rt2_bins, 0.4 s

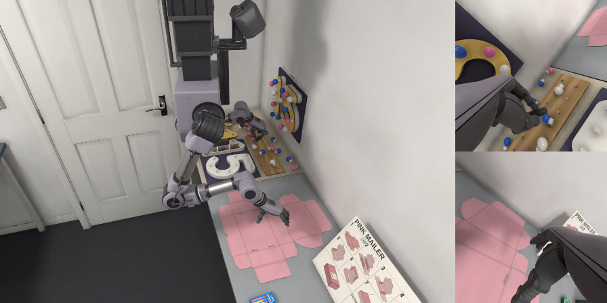R 299 -302 965, 1 -11 -99, 100 8 0, 96, tips 15 -12 123, 26 105 124, 5 106 125, -16 106 122, -40 102 103. L 298 305 964, 1 12 -99, -100 8 0, 3, tips 15 -33 124, 21 -56 126, 5 -45 65, -12 -42 58, -28 -40 52. Base. Camera 106 -1194 2082, 1 78 -63, 100 -2 -2

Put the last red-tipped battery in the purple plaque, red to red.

0 128 128 128 128 128 128 0 128 128 128 128 128 128 128 128 128 128 128 128 128 128 128 128 128 128 128 128 128 255 128 128 128 128 128 128 128 128 128 128 128 128 128 128 128 64 104 164
